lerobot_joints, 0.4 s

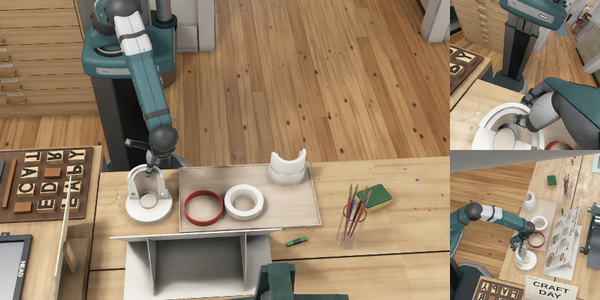R joints -19 47 87 72 -140, 517 124 109, 20 -34 -92, -93 22 -29, 15, tips 15 31 124, 21 60 125, 4 62 125. Torso joints 738. Camera 1578 282 1409, -66 4 -75, 6 100 0
{"j1.pos": -19.1, "j2.pos": 46.9, "j3.pos": 86.5, "j4.pos": 71.6, "j5.pos": -140.0, "grip.pos": 16, "thumb_x.pos": 15.3, "thumb_y.pos": 30.9, "thumb_z.pos": 124.3, "index_x.pos": 21.2, "index_y.pos": 60.4, "index_z.pos": 125.4, "middle_x.pos": 4.1, "middle_y.pos": 62.0, "middle_z.pos": 125.4, "t1.pos": 738.0}

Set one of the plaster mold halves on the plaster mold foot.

{"j1.pos": -18.8, "j2.pos": 46.6, "j3.pos": 86.3, "j4.pos": 72.1, "j5.pos": -142.1, "grip.pos": 0, "thumb_x.pos": 17.9, "thumb_y.pos": 57.4, "thumb_z.pos": 114.3, "index_x.pos": 20.1, "index_y.pos": 43.2, "index_z.pos": 119.1, "middle_x.pos": 4.7, "middle_y.pos": 52.1, "middle_z.pos": 121.5, "t1.pos": 738.1}
